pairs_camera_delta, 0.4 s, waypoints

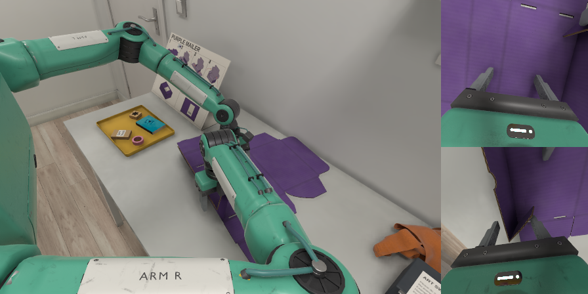R -10 155 740, -3 76 65, 88 -28 38, 69. L 49 80 891, 14 91 38, -89 29 -36, 92. Base. Camera 660, 2 -76 -65

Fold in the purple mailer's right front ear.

R: position x=-2 y=-1 z=+10 rotation rx=+0.2 ry=-0.1 rz=+0.0 | L: position x=-3 y=+9 z=+9 rotation rx=+0.3 ry=-0.3 rz=+0.3 grip=+1 | base forward=+0 left=+0 turn_left=+0.0
